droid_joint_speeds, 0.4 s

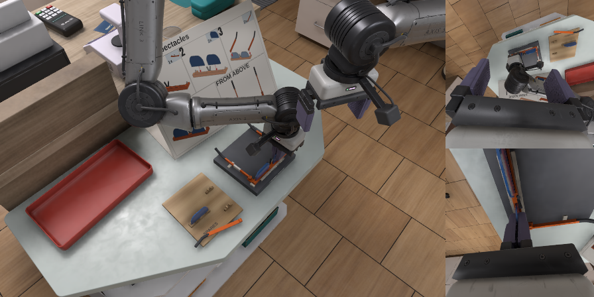R joints 30 21 -77 104 34 -91 -44, 320 -28 57, -1 -1 -100, -86 -50 1, 1. L joints 77 16 -82 104 78 -97 87, 448 -15 340, 0 0 -100, 0 -100 0, 94. Torso joints 505. Base. Camera 801 -312 807, -58 15 -80, 28 96 -2

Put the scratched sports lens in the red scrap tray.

[0.03, 0.01, -0.02, 0.01, 0.02, 0.00, -0.08, 1.00, 0.00, 0.00, 0.00, 0.00, 0.00, 0.00, 0.00, 0.00, 0.000, 0.000, 0.000, 0.000]
